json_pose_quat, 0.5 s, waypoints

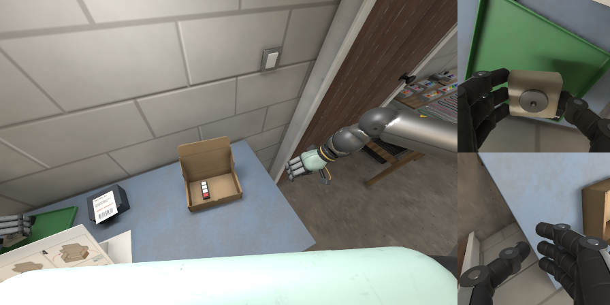R 425 -285 160, 5 38 -92, -2 93 38, 7, tips 0 -13 145, 23 12 146, 0 12 146, -23 12 146. L 271 753 101, 12 5 -99, -54 84 -3, 52, tips 0 35 145, 23 -34 146, 0 -34 147, -23 -34 147. Base. Head -3 52. Camera 126 -3 706, 61 -3 -79, -5 -100 0
{"right": {"position": [0.425, -0.285, 0.160], "rotation": [0.026, -0.007, 0.981, 0.192], "gripper": 0.007, "thumb": [0.000, -0.013, 0.145], "index": [0.023, 0.012, 0.146], "middle": [0.000, 0.012, 0.146], "ring": [-0.023, 0.012, 0.146]}, "left": {"position": [0.271, 0.753, 0.101], "rotation": [0.067, -0.281, 0.957, 0.006], "gripper": 0.052, "thumb": [0.000, 0.035, 0.145], "index": [0.023, -0.034, 0.146], "middle": [0.000, -0.034, 0.147], "ring": [-0.023, -0.034, 0.147]}, "base": [0.000, 0.000, 0.000], "head": [-0.054, 0.906]}

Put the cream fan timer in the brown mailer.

{"right": {"position": [0.426, -0.285, 0.160], "gripper": 0.008, "thumb": [0.000, -0.014, 0.145], "index": [0.023, 0.012, 0.147], "middle": [0.000, 0.012, 0.147], "ring": [-0.023, 0.012, 0.147]}, "left": {"position": [0.358, 0.574, 0.128], "rotation": [0.095, -0.257, 0.960, -0.059], "gripper": 0.037, "thumb": [0.000, 0.026, 0.143], "index": [0.023, -0.028, 0.145], "middle": [0.000, -0.028, 0.146], "ring": [-0.023, -0.028, 0.146]}, "head": [-0.057, 0.904]}
